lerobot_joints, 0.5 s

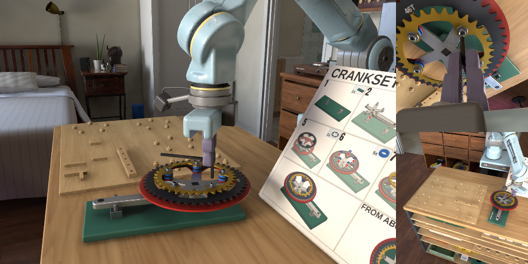R joints -9 51 24 81 -39 61 -121, 616 233 956, 0 1 -100, 60 80 1, 4. Torso joints 581. Base. Camera 822 714 1156, -34 -89 -29, -93 35 1
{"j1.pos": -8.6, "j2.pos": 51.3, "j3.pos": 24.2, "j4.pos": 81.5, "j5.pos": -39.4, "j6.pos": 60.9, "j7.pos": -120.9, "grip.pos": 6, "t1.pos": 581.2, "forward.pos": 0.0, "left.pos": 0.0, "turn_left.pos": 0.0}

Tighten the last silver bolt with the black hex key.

{"j1.pos": -8.8, "j2.pos": 51.9, "j3.pos": 23.8, "j4.pos": 82.0, "j5.pos": -39.1, "j6.pos": 59.4, "j7.pos": -119.0, "grip.pos": 0, "t1.pos": 581.2, "forward.pos": 0.0, "left.pos": 0.0, "turn_left.pos": 0.0}
